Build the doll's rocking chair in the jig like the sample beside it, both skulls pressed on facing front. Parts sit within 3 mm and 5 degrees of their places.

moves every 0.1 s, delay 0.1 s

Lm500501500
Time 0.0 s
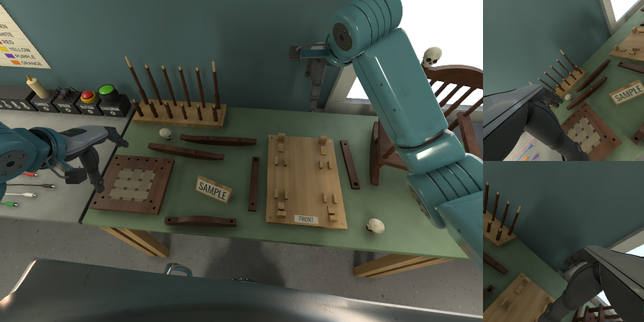C557 R539588358500600500511500599096t515488623i521606624m504606625e577578287 L425606316500600500489500401096t515512623i521394624m504394625e384589239

L498504504499500500500t500494501i500506501m500506500
L494511509498501499500t500489501i500511501m500512500
L492516509t500489501i500512501m500512500
L493517504t500487500i500512500m500512500
L495518497t500488500i500511500m500511500
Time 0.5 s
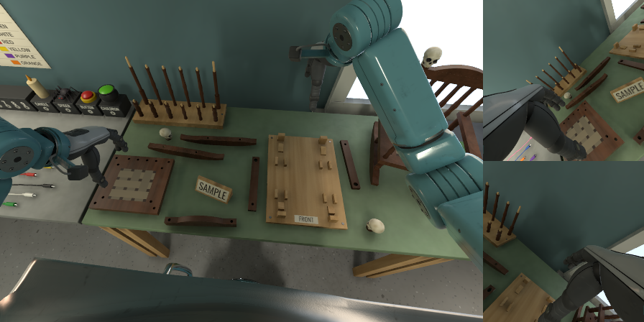C557 R539588358500600500511500599096t515488623i521606624m504606625e577578286 L423612319501600498488498401077t515499624i521408626m504407625e384590238

L496521492501499500500t500483501i500510501m500505500
L496518491502499501500t500498500i500501500
L498510493t500497500i500502500m500502500
L500504496t501479496i500515498m500510499
Lt500501500i500501500m500503500
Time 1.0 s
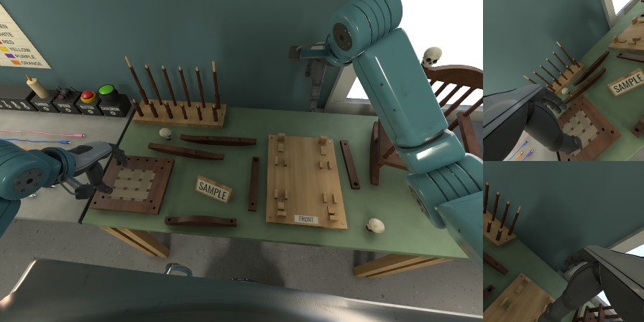C557 R539588358500600500511500599096t515488623i521606624m504606625e577578287 L421619316500600500489500401053t515485624i521419626m504416625e386591230

Li500497500
hold
hold
hold
B502504500
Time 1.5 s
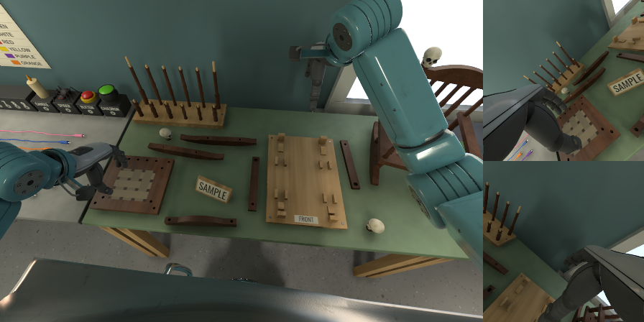C557 R539588358500600500511500599096t515488623i521606624m504606625e577578286 L422619315500600500489500401059t515490625i521416626m504416625e386591230

B508514501
B514527503
B520538504
B525546504
B527550504
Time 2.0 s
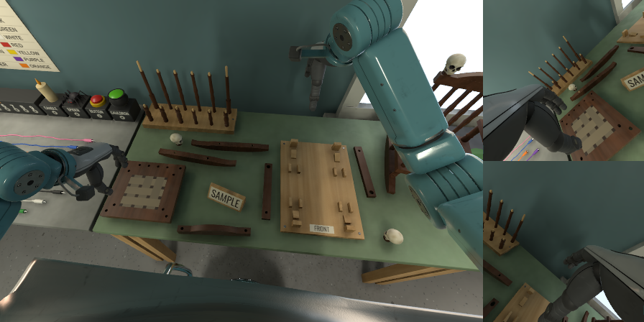C557 R539588359500600500511500599096t515488623i521606624m504606625e577578287 L421619315500600500489500401059t515490625i521416626m504416625e386591230

B527551504
B526549504
B524544504
B520536503
B514526502
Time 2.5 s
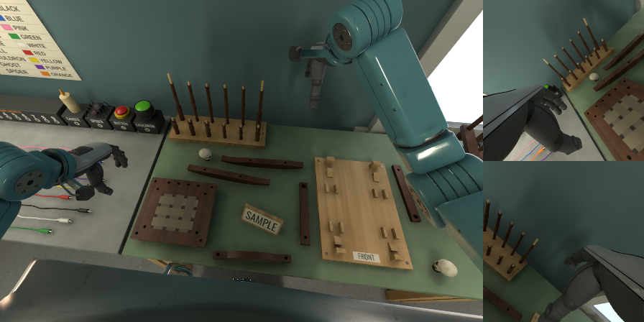C557 R539589358500600500511500599096t515488623i521606624m504606625e577578286 L422619315501600499489500401059t515490625i521416626m504416625e387591229

B507513501
hold
hold
hold
hold
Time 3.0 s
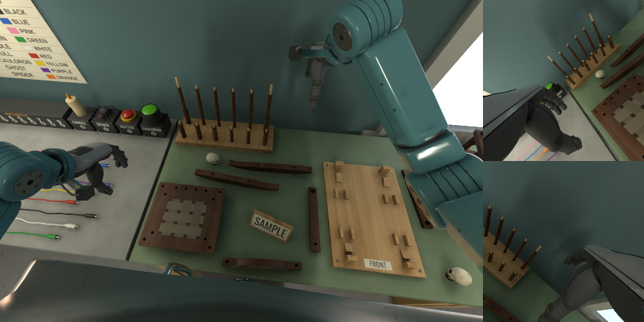C557 R539588359500600500511500599096t515488623i521606624m504606625e576578287 L421619316500600500489500401059t515490625i521416626m504416625e385591230

hold
hold
hold
R500503500e497505500 L500503500
R500510501e491516499 L500510500e499507500
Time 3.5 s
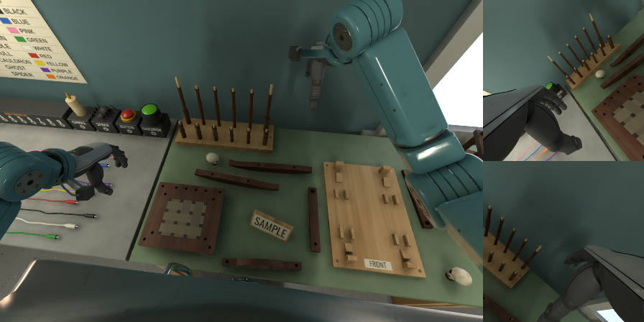C557 R539589358500600500511500599096t515488623i521606624m504606625e576578286 L421619315500600500489500401059t515490625i521416626m504416625e386591230

R500518501e487527499 L500517500e498513501
R500521500e487531500 L500521500e498517501
R500519500e488529501 L500518500e498518501
R500511500e488521501 L500511500e499512501
R500502499e490510500 L500503500
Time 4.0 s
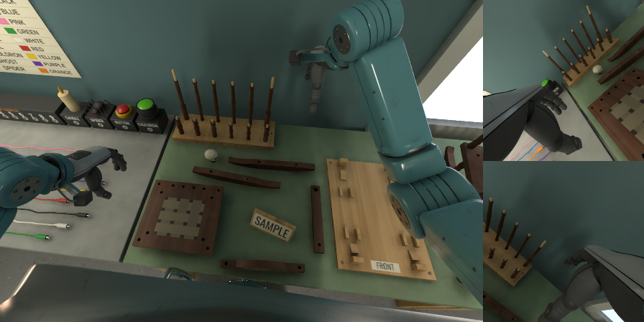C557 R539589356500600500511500599096t515488623i521606624m504606625e571582284 L421619313500600499489499401059t515490625i521416626m504416625e385589227

Re494502499
hold
hold
hold
hold
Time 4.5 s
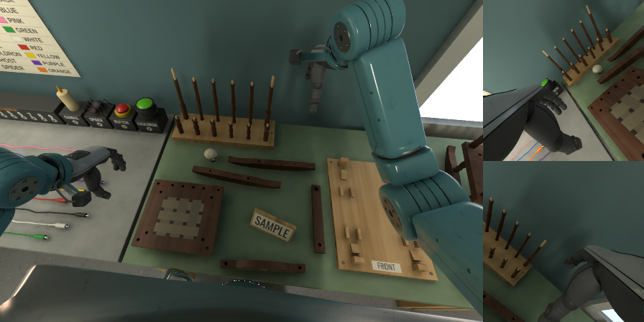C557 R539588356500600500511500599096t515488623i521606624m504606625e568584283 L421619313500600500489500401059t515490625i521416626m504416625e385589227

Ri501500500
Ri502500500m501500500
Rm502500500
Rm502500500
Ri501500500
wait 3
R493507497t500504501i500492501m500495500e502502498
R485516494500501500500t500510501i500487501m500489500e504503496
R478523491t500511501i500486501m500488500e505505495
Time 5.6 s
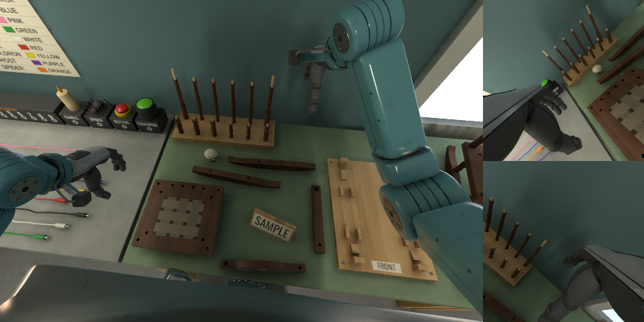C557 R537590355500600500511500599096t515490624i524601625m506604625e569585283 L421619313500600500489500401059t515490625i521416626m504416625e385589227

R473528489500501500500t500513500i500489500m500488500e505504496
R468532487500502500500t500512500i500489500m500488500e505503497
R466534487t500512500i500489500m500488500e503500499
R466535486500502501500t500513500i500489500m500488500e496502499
R466535486500503501500t500512500i500488500m500488500e486508495
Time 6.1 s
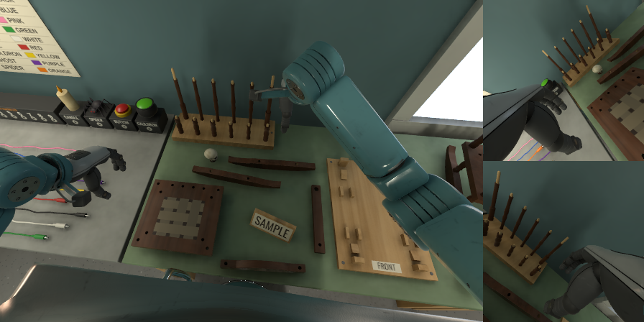C557 R521606349501600500514500599059t515509624i524581626m506584625e570586281 L421619313500600500489500401059t515490625i521416626m504416625e385589227

R466535486t500510500i500495500m500489500e479513492
R466536486499502500500t500504500i500495500m500495500e476513491
R467536486500502500500t500502500m500496500
R467535486500502500500t500503500
R467534486500502500500t501512498i500493498m500493498e477505494
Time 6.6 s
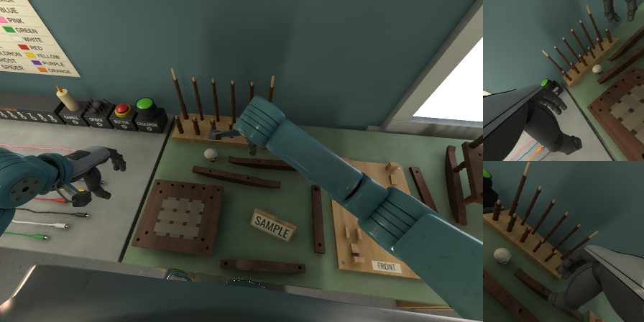C557 R503626341500600500519500598038t515520624i524572626m506573625e557592276 L421619313500600500489500401059t515490625i521416626m504416625e385589227

R468532487t500501500i500499500m500499500e482497502
R477527491500501500500t500499500i500501500e489494505
R487521495500501501500t499496501e494495505
R494516498500501501500e498497504
R499512499e500498502
